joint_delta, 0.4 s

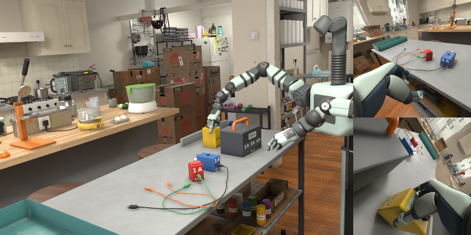R joints 156 56 -5 91 14 -31 -86, 497 -451 103, 2 -5 -100, 84 55 -1, 53, tips 13 -6 105, 13 84 105, 5 36 63, -9 34 56. L joints 100 64 89 131 49 22 -5, 481 123 147, 11 -63 -76, -99 -16 -1, 22, tips 13 -16 104, 13 -63 105, 6 -37 62, -8 -34 55. Torso joints 690. Base. Camera 1226 1292 573, -27 -94 -20, -95 29 -7

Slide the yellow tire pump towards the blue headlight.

R499500501500500500500497t500499500i500493500m500500500r500500500 L500500500499500500500500i500499500m500500500r500500500 B500500500
